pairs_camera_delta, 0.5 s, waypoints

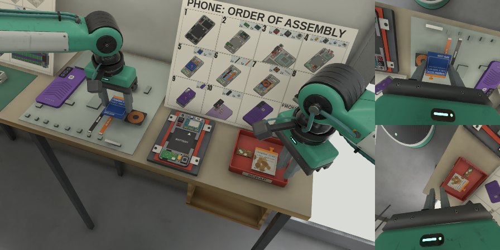R 200 88 571, -4 64 76, -37 -72 58, 13. L -185 -55 740, -5 64 77, -95 -26 16, 57. Camera 594, 5 -64 -77

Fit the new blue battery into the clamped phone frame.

R: position x=+0 y=+0 z=+0 | L: position x=+130 y=+53 z=-38 rotation rx=+0.1 ry=+0.1 rz=-0.1 grip=-10
